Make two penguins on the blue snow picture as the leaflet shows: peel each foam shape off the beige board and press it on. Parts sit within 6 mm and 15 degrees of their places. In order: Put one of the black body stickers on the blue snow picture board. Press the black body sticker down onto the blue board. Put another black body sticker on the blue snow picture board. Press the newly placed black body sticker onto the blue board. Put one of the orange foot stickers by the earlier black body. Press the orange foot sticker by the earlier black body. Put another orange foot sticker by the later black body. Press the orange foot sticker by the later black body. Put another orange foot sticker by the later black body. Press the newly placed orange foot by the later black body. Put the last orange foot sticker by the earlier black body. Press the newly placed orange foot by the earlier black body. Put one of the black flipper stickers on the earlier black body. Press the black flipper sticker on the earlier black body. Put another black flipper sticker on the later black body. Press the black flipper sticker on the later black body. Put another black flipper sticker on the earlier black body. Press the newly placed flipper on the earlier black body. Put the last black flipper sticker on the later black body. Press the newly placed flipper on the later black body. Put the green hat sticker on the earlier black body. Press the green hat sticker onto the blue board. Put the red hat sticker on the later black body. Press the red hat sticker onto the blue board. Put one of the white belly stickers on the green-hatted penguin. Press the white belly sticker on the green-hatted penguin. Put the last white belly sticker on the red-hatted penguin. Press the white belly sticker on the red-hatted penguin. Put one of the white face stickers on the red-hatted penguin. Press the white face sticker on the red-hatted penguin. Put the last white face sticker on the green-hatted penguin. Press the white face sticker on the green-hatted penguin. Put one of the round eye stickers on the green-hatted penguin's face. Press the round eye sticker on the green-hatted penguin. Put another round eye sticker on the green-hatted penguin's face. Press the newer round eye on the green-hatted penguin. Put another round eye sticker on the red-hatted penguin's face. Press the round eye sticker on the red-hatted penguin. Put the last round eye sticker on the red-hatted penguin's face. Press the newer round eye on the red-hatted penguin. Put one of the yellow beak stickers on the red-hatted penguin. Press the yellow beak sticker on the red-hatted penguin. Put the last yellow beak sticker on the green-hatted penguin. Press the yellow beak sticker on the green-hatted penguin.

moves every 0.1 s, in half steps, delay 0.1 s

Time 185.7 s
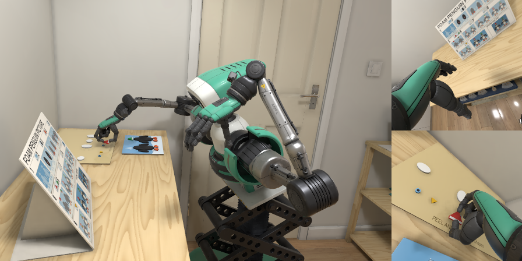C517 R404632611499600500401499485010t517530606i517565607m506545565r490542558l478541553e492596672 L513573458500600500595500531096t515512623i521394624m504394625r487393622l472396602e578590431

B461508500
R511490502501500503500 B453510501
B453510501
B461508500
